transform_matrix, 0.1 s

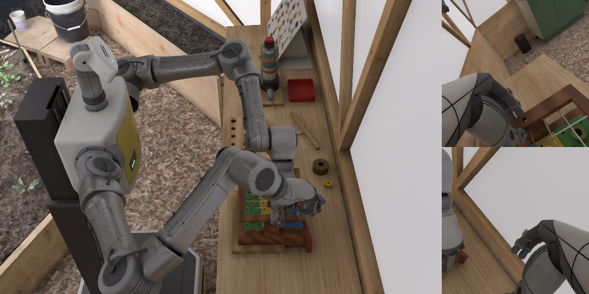R 612 -384 342, 0 0 -100, 94 34 0, 66, tips 12 10 134, 25 92 135, 7 92 135, -11 43 71. L 578 -237 147, -2 -2 -100, 0 100 -2, 16, tips 16 -34 134, 26 -66 135, 7 -66 135, -12 -46 60. Base. Camera 517 -1117 1268, -7 73 -69, 100 3 -7
right matrix: -0.345 0.939 -0.002 0.612 0.939 0.345 0.004 -0.384 0.005 -0.001 -1.000 0.342; gripper: 0.066; thumb: 0.012 0.010 0.134; index: 0.025 0.092 0.135; middle: 0.007 0.092 0.135; ring: -0.011 0.043 0.071
left matrix: -1.000 -0.005 -0.022 0.578 -0.004 1.000 -0.022 -0.237 0.023 -0.022 -0.999 0.147; gripper: 0.016; thumb: 0.016 -0.034 0.134; index: 0.026 -0.066 0.135; middle: 0.007 -0.066 0.135; ring: -0.012 -0.046 0.060
base: 0.000 0.000 0.000

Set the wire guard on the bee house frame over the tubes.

right matrix: -0.345 0.939 -0.002 0.612 0.939 0.345 0.003 -0.384 0.004 -0.001 -1.000 0.342; ring: -0.011 0.044 0.071
left matrix: -1.000 -0.009 -0.026 0.579 -0.009 1.000 -0.016 -0.237 0.026 -0.016 -1.000 0.141; gripper: 0.001; thumb: 0.018 -0.062 0.122; index: 0.024 -0.054 0.131; middle: 0.006 -0.055 0.130
